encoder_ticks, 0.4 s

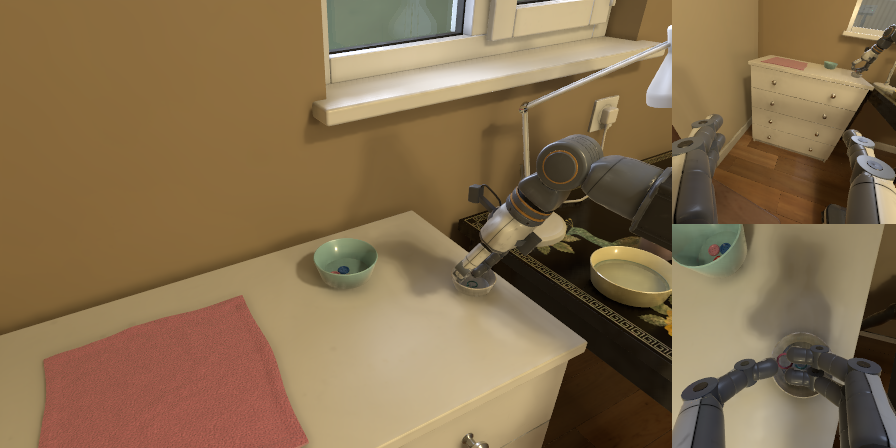R joints 73 99 151 7 -73 89, 281 -802 39, 25 -38 -89, -94 -33 -12, 6, tips 0 -14 129, 12 11 131, -12 8 130. L joints 10 88 80 74 -88 4, 592 27 82, 20 -94 -27, -97 -23 9, 126, tips 0 75 145, 12 -74 147, -12 -74 147. Torso joints 475. Camera 727 -340 515, -36 -77 -52, -89 44 -4
2873,3178,151,2133,1218,3061,6,0,-14,129,12,11,131,-12,8,130,2162,3052,80,2893,1052,2095,126,0,75,145,12,-74,147,-12,-74,147,475

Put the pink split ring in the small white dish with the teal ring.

2873,3165,149,2133,1231,3060,7,0,-15,129,12,13,132,-12,9,131,2162,3052,80,2893,1052,2095,126,0,75,145,12,-74,147,-12,-74,147,475
